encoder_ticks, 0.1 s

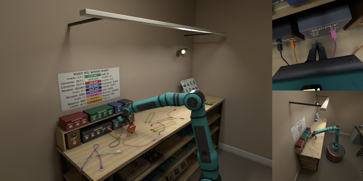R joints -4 9 102 -13 38 -157, 849 25 55, 53 -10 -84, -18 -98 0, 11. Camera -100 1122 733, 55 -80 -24, -82 -57 -1
2002,2152,3206,1899,2477,256,11

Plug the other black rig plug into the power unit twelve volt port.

2005,2160,3203,1910,2470,238,0
